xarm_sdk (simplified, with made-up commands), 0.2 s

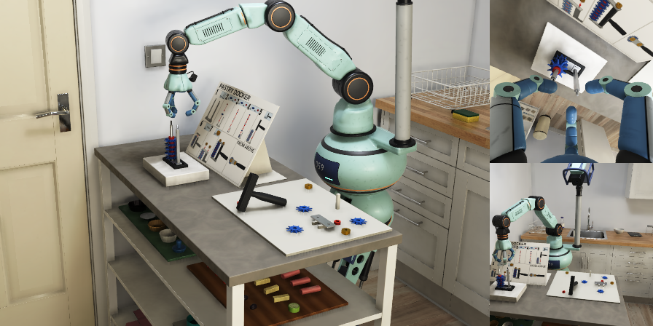R 579 -181 1072, 0 -1 -100, 1 100 -1, 47, tips 0 -32 133, 27 15 133, -27 16 132. Base. Camera 1498 1942 1717, -46 -82 -33, -88 48 1
arm.set_servo_cartesian([579.3, -181.0, 1071.7, -179.7, 0.0, 179.5])
arm.set_gripper_position(280)
arm.move_thumb(0.0, -31.8, 132.9)
arm.move_index(27.0, 15.5, 132.6)
arm.move_middle(-27.0, 15.7, 132.1)
base.move(0.0, 0.0, 0.0)

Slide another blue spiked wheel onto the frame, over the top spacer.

arm.set_servo_cartesian([564.1, -140.3, 1067.1, -179.7, -0.1, 178.2])
arm.set_gripper_position(283)
arm.move_thumb(0.0, -32.4, 132.8)
arm.move_index(27.7, 15.8, 131.8)
arm.move_middle(-27.5, 15.8, 132.0)
